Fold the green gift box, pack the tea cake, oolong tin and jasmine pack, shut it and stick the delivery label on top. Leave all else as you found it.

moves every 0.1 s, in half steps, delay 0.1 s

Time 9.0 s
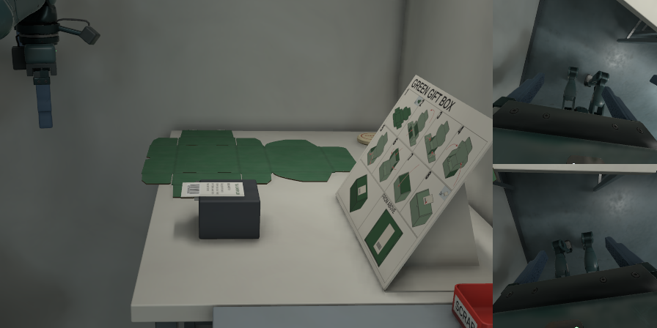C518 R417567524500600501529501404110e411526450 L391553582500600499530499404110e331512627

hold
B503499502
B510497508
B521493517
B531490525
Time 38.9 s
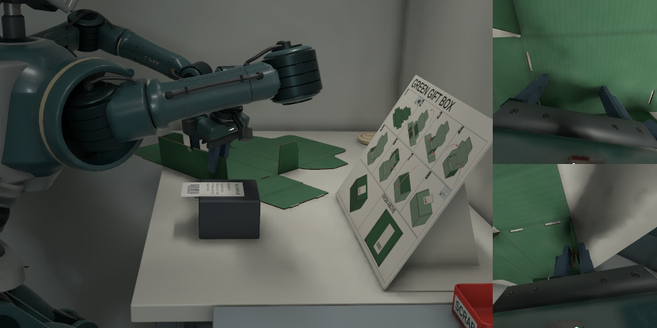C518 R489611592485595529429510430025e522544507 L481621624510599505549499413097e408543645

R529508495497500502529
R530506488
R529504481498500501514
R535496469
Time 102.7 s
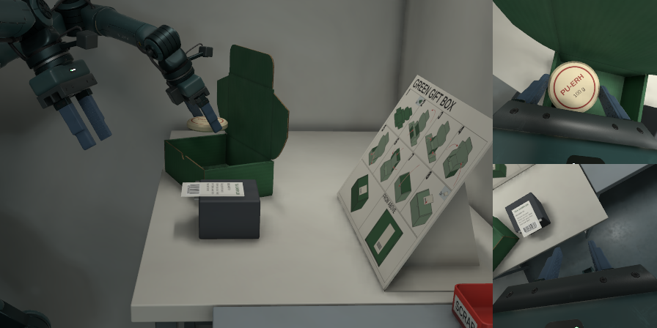C518 R445571501549587489478500402050e405518433 L486592606544587523545501411092e406535640

L531540453e535518460
L519556477
L513566495
L507574500
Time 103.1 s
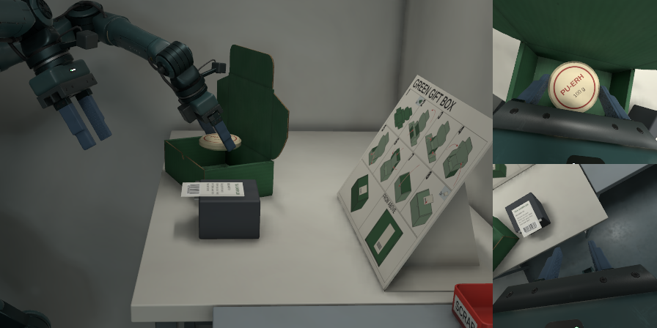C518 R445571501549587489478500402050e405518433 L492603597544587522544500410092e412540634

L504568502
L504554502
L501540502
L500534500
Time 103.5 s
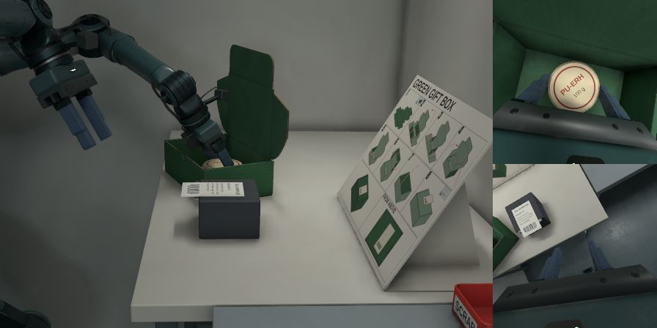C518 R445571501549587489478500402050e405518433 L493616598545587522544500410092e414547633

L500522500
L500508500502500499515
hold
hold
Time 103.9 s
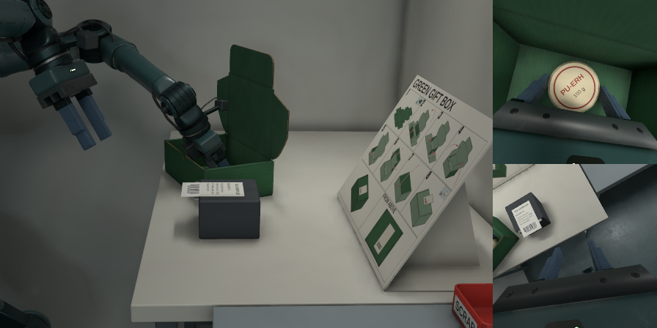C518 R445571501549587489478500402050e405518433 L493620598545586522544500410101e415548633

hold
hold
hold
L496462498
L493420495
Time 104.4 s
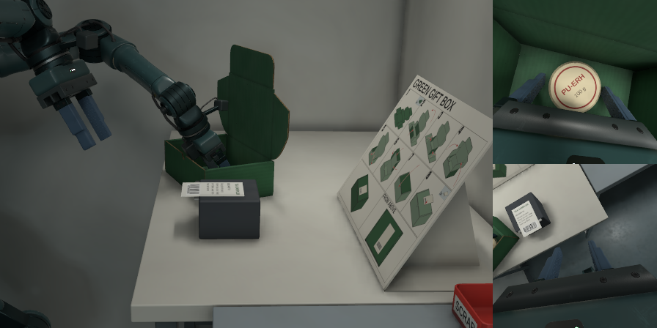C518 R445571501549587489478500402050e405518433 L493617598545586522544500410107e414546633

L493400495
L489406501
L484422516500498500500
L474438535500496500500
